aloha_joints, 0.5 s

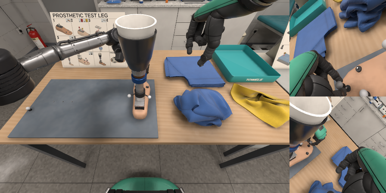R joints 123 61 -83 130 -93 83 -125, 418 -130 1105, -1 0 -100, 97 26 -1, 24, tips 15 20 124, 15 74 125, 6 44 74, -10 40 66, -22 39 59. L joints 92 23 -91 63 114 -58 -50, 600 16 875, -1 0 -100, -17 99 1, 3, tips 15 -33 124, 16 -57 126, 7 -45 64, -10 -42 57, -22 -42 52. Torso joints 223. Base. Head 0 42. Camera 147 -1 1268, 64 0 -77, 0 -100 0
[1.609, 0.406, -1.596, 1.101, 1.994, -1.006, -0.865, 0.03, 0.015, -0.033, 0.124, 0.016, -0.057, 0.126, 0.007, -0.045, 0.064, -0.010, -0.042, 0.057, -0.022, -0.042, 0.052, 2.142, 1.072, -1.444, 2.265, -1.617, 1.449, -2.174, 0.25, 0.015, 0.020, 0.124, 0.015, 0.074, 0.125, 0.006, 0.044, 0.074, -0.010, 0.040, 0.066, -0.022, 0.039, 0.059, 0.223, 0.000, 0.000, 0.000, 0.000, 0.732]

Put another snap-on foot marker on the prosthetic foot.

[1.592, 0.406, -1.596, 1.101, 1.982, -0.987, -0.873, 0.00, 0.016, -0.041, 0.122, 0.017, -0.050, 0.123, 0.007, -0.045, 0.064, -0.010, -0.042, 0.056, -0.021, -0.041, 0.052, 2.142, 1.072, -1.444, 2.264, -1.617, 1.448, -2.174, 0.26, 0.015, 0.019, 0.124, 0.014, 0.074, 0.126, 0.006, 0.043, 0.073, -0.010, 0.041, 0.065, -0.021, 0.039, 0.059, 0.223, 0.000, 0.000, 0.000, 0.000, 0.732]
